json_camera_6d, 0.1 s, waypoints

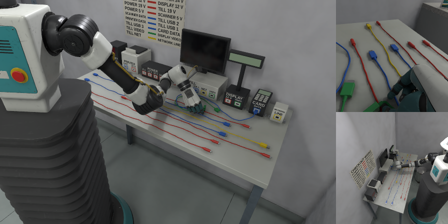R 170 -8 1173, 45 66 60, 20 58 -79, 5, tips 15 33 124, 15 62 126, 6 44 74, -10 40 66, -21 39 59. Base. Camera 695, 3 -81 -59
{"arm": {"position": [0.170, -0.008, 1.173], "rotation": [0.872, -0.473, -0.126, 0.202, 0.583, -0.787], "gripper": 0.005, "thumb": [0.015, 0.033, 0.124], "index": [0.015, 0.062, 0.126], "middle": [0.006, 0.044, 0.074], "ring": [-0.010, 0.040, 0.066], "little": [-0.021, 0.039, 0.059]}, "base": [0.000, 0.000, 0.000]}

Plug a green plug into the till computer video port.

{"arm": {"position": [0.170, -0.005, 1.174], "rotation": [0.873, -0.473, -0.117, 0.209, 0.580, -0.787], "gripper": 0.000, "thumb": [0.015, 0.037, 0.124], "index": [0.016, 0.055, 0.125], "middle": [0.006, 0.044, 0.074], "ring": [-0.010, 0.040, 0.065], "little": [-0.021, 0.039, 0.060]}, "base": [0.000, 0.000, 0.000]}
